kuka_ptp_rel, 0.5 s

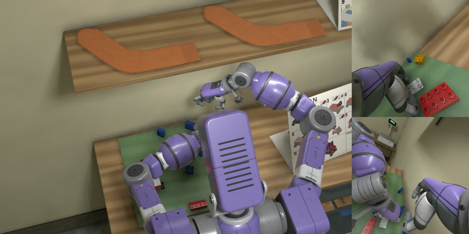R joints 130 41 -84 86 104 -65 -16, 588 -97 1013, 0 0 -100, 50 87 0, 25, tips 17 19 107, 17 75 107, 6 43 74, -10 40 66. L joints 100 12 -83 85 36 -69 61, 582 -83 793, 2 0 -100, -95 30 -2, 25, tips 16 -20 106, 16 -75 107, 6 -44 75, -10 -40 66. Torso joints 348. Base. Camera -371 313 2361, 57 -16 -81, -28 -96 0

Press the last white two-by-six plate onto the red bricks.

R: GRIP(25.1)
L: PTP_REL {A1 -0.36, A2 -0.04, A3 -0.10, A4 -0.31, A5 -0.33, A6 0.37, A7 -0.01}
L: GRIP(16.4)
L: SET_thumb({thumb_x 1.0, thumb_y -7.1, thumb_z 0.0})
L: SET_index({index_x 1.0, index_y 8.2, index_z -0.3})
